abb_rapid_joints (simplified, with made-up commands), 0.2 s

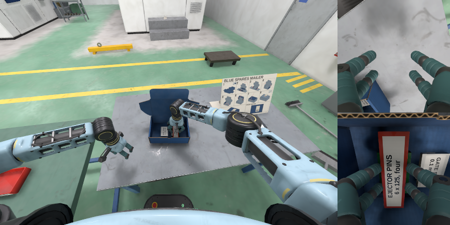R joints 67 6 -97 51 78 -69 -42, 531 -45 48, 0 0 -100, -1 100 0, 35, tips 19 -25 131, 19 26 131, -19 26 131, -19 -26 131. L joints 57 68 -85 126 65 -77 -50, 349 240 126, 0 0 -100, 35 94 0, 53, tips 19 34 131, 19 -35 131, -19 -35 131, -19 35 131. Torso joints 807. Base. Head 0 50. Camera 130 2 703, 64 0 -77, 0 -100 0
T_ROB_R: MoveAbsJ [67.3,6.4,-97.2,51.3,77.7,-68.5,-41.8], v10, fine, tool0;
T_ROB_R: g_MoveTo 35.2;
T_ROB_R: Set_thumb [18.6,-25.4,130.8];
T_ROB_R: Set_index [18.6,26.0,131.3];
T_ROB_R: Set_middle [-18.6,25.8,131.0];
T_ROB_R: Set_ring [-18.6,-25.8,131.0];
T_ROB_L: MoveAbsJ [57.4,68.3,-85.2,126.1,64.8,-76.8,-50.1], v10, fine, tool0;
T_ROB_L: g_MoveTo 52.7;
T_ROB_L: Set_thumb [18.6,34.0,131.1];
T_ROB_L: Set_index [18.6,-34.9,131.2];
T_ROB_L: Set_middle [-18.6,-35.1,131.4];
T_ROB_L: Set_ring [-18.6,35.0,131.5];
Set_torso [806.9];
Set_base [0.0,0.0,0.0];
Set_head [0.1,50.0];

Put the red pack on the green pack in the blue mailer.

T_ROB_R: MoveAbsJ [70.0,9.1,-96.3,57.1,78.0,-71.5,-39.4], v150, fine, tool0;
T_ROB_R: g_MoveTo 39.3;
T_ROB_R: Set_thumb [18.6,-28.5,130.8];
T_ROB_R: Set_index [18.6,29.0,131.3];
T_ROB_R: Set_middle [-18.6,28.8,131.0];
T_ROB_R: Set_ring [-18.6,-28.8,131.0];
T_ROB_L: MoveAbsJ [62.2,62.1,-82.5,119.6,70.2,-81.6,-60.9], v200, fine, tool0;
T_ROB_L: g_MoveTo 48.9;
T_ROB_L: Set_thumb [18.6,30.3,131.1];
T_ROB_L: Set_index [18.6,-31.2,131.1];
T_ROB_L: Set_middle [-18.6,-31.3,131.4];
T_ROB_L: Set_ring [-18.6,31.0,131.4];
